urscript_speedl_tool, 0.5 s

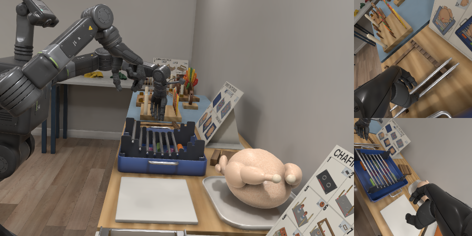R -140 167 1157, 0 100 0, 88 0 48, 32, tips 15 23 124, 23 71 125, 7 70 126, -10 40 66, -21 39 60. L -44 400 1828, 3 95 -32, 7 -32 -95, 15, tips 15 -31 124, 21 -62 126, 4 -62 125, -13 -63 122, -28 -65 109. Base. Camera 1349, 2 21 98, 100 -8 0

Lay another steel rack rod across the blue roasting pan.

speedl(in_tool([0.001, 0.000, 0.000, 0.00, 0.00, 0.00]), a=5) # right
rq_move(169) # right
set_thumb([0.000, 0.000, 0.000]) # right
set_index([0.000, 0.000, 0.000]) # right
set_middle([0.000, 0.000, 0.000]) # right
set_ring([0.000, 0.000, 0.000]) # right
set_little([0.000, 0.000, 0.000]) # right
speedl(in_tool([-0.003, -0.032, 0.023, -0.01, 0.04, -0.16]), a=5) # left
rq_move(213) # left
set_thumb([0.000, 0.000, 0.000]) # left
set_index([0.000, 0.000, 0.000]) # left
set_middle([0.000, 0.000, 0.000]) # left
set_ring([0.000, 0.000, 0.000]) # left
set_little([0.000, 0.000, 0.000]) # left
set_base([0.000, 0.000, 0.000])
